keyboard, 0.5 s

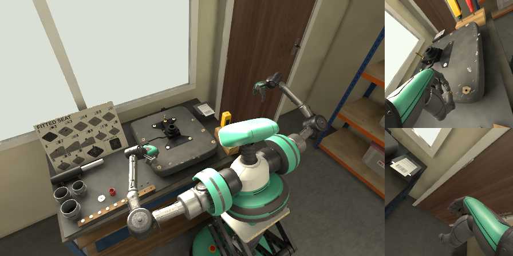R 434 899 1186, 13 99 5, -40 0 92, 62, tips 15 9 124, 21 85 126, 4 86 125, -12 86 122, -28 87 110. L -194 1050 791, 0 100 4, -45 4 -89, 0, tips 18 -35 106, 19 -55 108, 6 -43 70, -10 -41 62, -21 -39 56. Base. Camera 1914, 1 71 71, 100 -2 0

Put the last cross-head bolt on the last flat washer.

L> d54 f1 w94 e11
